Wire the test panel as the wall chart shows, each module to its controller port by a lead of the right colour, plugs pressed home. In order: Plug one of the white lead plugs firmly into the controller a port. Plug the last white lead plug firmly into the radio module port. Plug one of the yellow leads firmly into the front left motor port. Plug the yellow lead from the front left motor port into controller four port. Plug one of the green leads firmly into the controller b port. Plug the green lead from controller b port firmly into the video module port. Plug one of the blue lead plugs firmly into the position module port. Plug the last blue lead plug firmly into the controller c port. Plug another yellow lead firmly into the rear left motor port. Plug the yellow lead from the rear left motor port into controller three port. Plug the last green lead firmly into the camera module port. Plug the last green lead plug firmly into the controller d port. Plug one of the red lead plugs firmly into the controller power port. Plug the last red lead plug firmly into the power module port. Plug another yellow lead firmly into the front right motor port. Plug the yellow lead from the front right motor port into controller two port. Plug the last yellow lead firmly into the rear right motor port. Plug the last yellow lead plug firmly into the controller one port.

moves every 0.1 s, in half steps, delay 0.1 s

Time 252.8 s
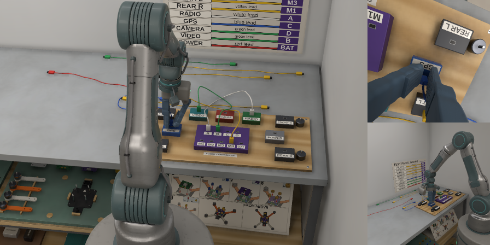C541 R481790579494600495401495511011e474661515

R498504496
R498506496500500500500
R498514496496500502500
R498522493495500504500
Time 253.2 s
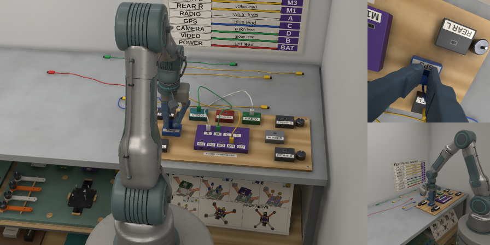C541 R481790579496600499401496510011e473660512

R496526492495500504500
R496530489
hold
R494530491
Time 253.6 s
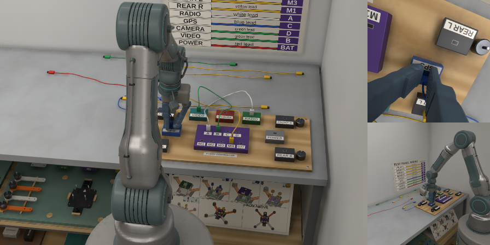C541 R482791579495600499401495511011e473660513

hold
hold
R496514495497500500500
R498500496500500500500
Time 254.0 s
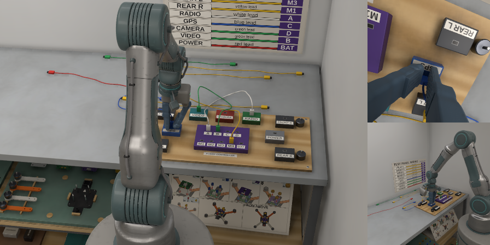C541 R482791579495600499401495511010e473660513

R500498497
hold
hold
R497498498498500499500
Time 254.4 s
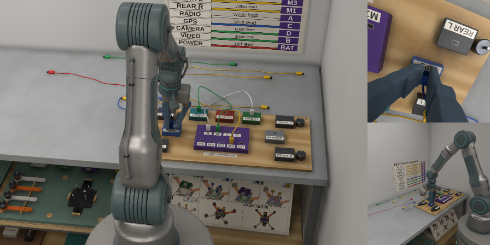C541 R482791579495600499401495511011e473660512

R497500498497500498500
R498502496
R498504496497498500500
R496512495496498502500
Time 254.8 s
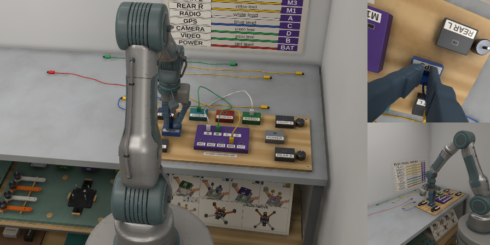C541 R482791579496600498401496511011e473660513

R496522492496500502500
R496530489496500502500
R496536489495500504500
R496538489
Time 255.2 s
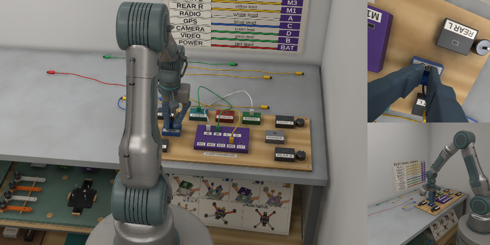C541 R482791579495600498401496510010e473660514

hold
hold
R496538489493500502500
R497528490496500502500
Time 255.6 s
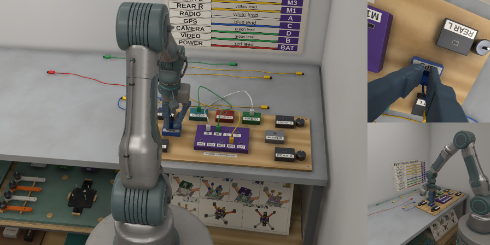C541 R482791579495600498401496510011e473661514

R498508496499500502500
R498498496500500500510
R500498497500500500508
hold
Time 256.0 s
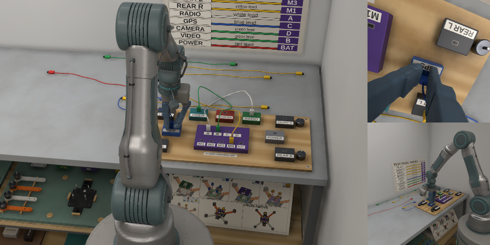C541 R482791579496600498401496510020e473660513

hold
R500496497
R497494498
R497482498
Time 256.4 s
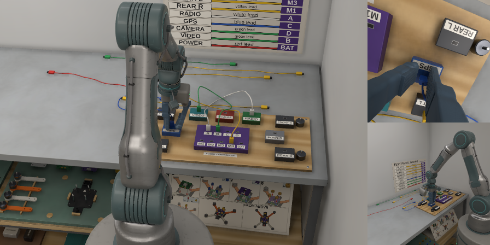C541 R481791579495600498401496510019e473660513

R498462499
R499438502500498500500
R498416503500490500500
R495406514497478500503
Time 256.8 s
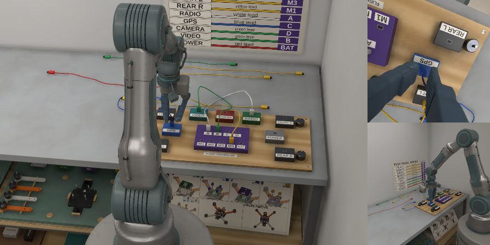C541 R481781580495600498401496509019e472658508

R490408530493464500500
R489426544484458498505
R487450548472456497500
R488474546466458495500
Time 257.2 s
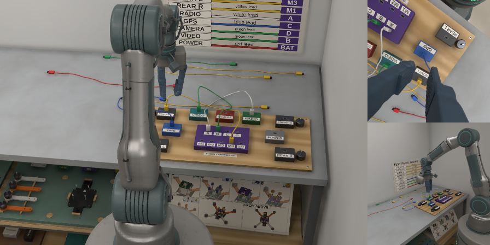C541 R480763587498599489401496484025e471658507

R489488544463460492500
R492496544461462488503
R492504544462464484500
R493510542462464481500
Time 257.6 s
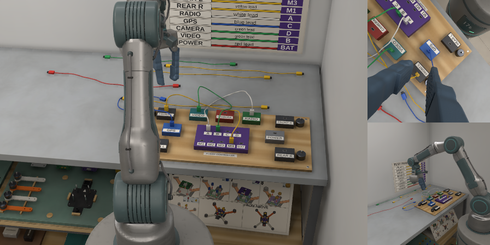C541 R478761597511593464410494457028e469667528

R494516541463462479500
R494522541464464478500
R494528541467464475500
R494536541466464472500
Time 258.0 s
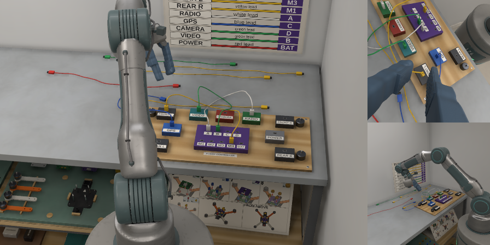C541 R477764606536577447423492437028e462683548

R495542539467464470500
R498550536471464468500
R500560533474464468500
R499566527477468470500
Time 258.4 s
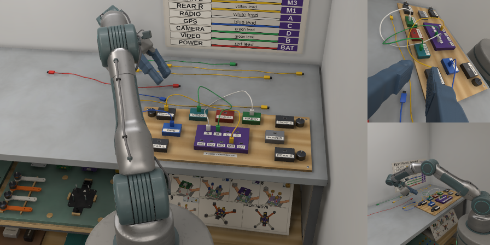C541 R476774615565554446440491420028e452703562

R501568518484474475500
R501560508490482483500
R502546501494490491500
R501530498
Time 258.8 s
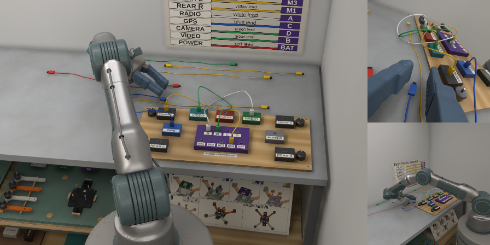C541 R476788619580536453453490412028e444718568

R501512498
hold
hold
hold
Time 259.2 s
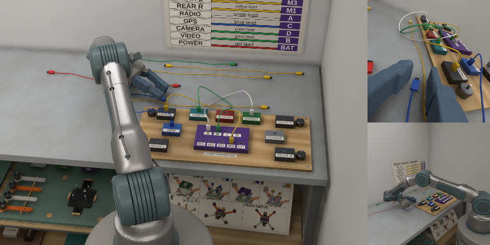C541 R476790619581535453453490412028e443721569

R503500500500500500497
R505502504500500500493
R506504505
R506504505
R503508502
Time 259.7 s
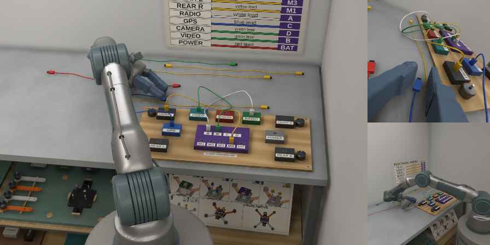C541 R477791620581535453453490412021e444723569

R503510500
R503508502
R504502505
R504500505
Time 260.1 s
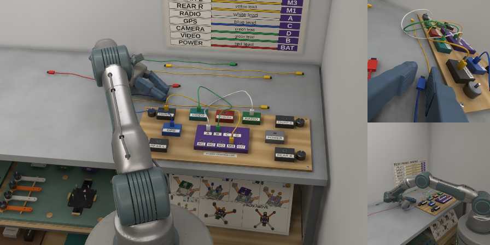C541 R478793621581535453453490412021e444725570

R503500502
R503500500
R501502498
R500504497
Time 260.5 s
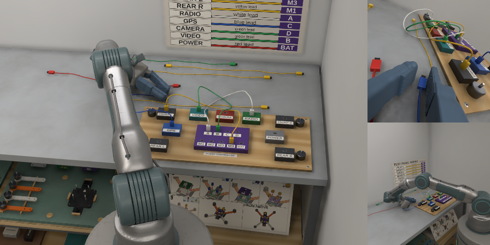C541 R478794622581535453453490412021e444726571

R500506497
R500508497499500502500
R500506497499500502479
hold
